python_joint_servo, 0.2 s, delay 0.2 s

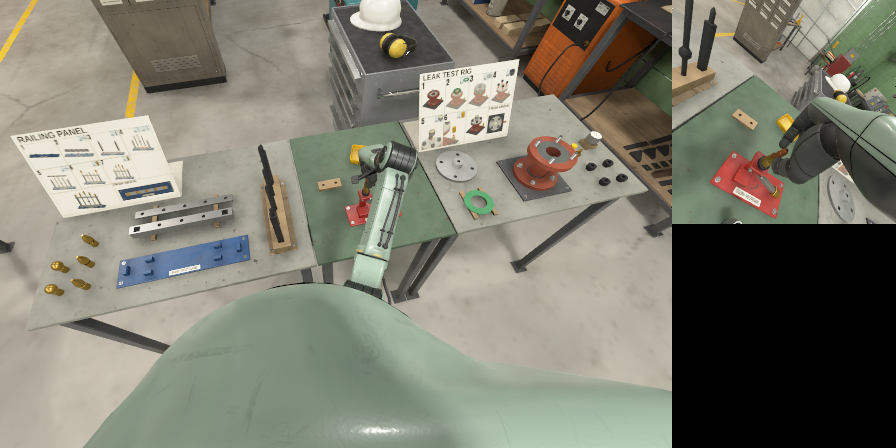R joints 31 23 91 18 -78 -30, 660 -262 1063, 6 -4 -100, 100 0 6, 8, tips 19 37 148, 21 76 150, 8 52 90, -13 48 79. Torso joints 826. Base. Camera 96 -17 1791, 50 -13 -86, -24 -97 0
arm.servo_j([0.547, 0.401, 1.591, 0.315, -1.361, -0.522])
arm.gripper.move(0.008)
arm.move_thumb(0.019, 0.037, 0.148)
arm.move_index(0.021, 0.076, 0.150)
arm.move_middle(0.008, 0.052, 0.090)
arm.move_ring(-0.013, 0.048, 0.079)
torso.move(0.826)
base.move(0.000, 0.000, 0.000)

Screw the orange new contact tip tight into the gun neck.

arm.servo_j([0.618, 0.594, 1.275, 0.605, -1.585, -1.112])
arm.gripper.move(0.009)
arm.move_thumb(0.020, 0.037, 0.148)
arm.move_middle(0.008, 0.052, 0.089)
arm.move_ring(-0.014, 0.048, 0.079)
